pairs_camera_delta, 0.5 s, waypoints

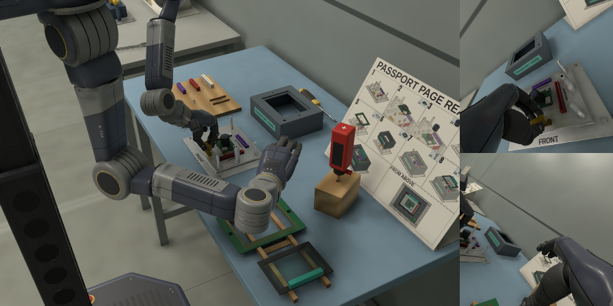R 108 37 1121, 27 21 94, 21 -96 16, 96, tips 15 -12 123, 21 106 124, 4 106 125, -13 107 122, -28 104 102. L -63 -23 1399, 10 74 66, -74 51 -45, 6, tips 13 -36 124, 21 -57 125, 3 -56 125, -10 -43 56, -22 -42 51. Base. Camera 845, -6 -81 -59

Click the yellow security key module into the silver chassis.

R: position x=+0 y=+0 z=+0 rotation rx=-0.1 ry=+0.0 rz=+0.0 thumb thumb_x=+0 thumb_y=+0 thumb_z=+0 | L: position x=+1 y=-2 z=+1 rotation rx=-7.8 ry=+12.0 rz=+8.2 grip=-6 thumb thumb_x=+1 thumb_y=-31 thumb_z=-14 index index_x=-1 index_y=+16 index_z=-7 middle middle_x=+2 middle_y=+17 middle_z=-10 ring ring_x=+0 ring_y=+1 ring_z=+0 little little_x=+1 little_y=+1 little_z=+1 | base forward=+0 left=+0 turn_left=+0.0
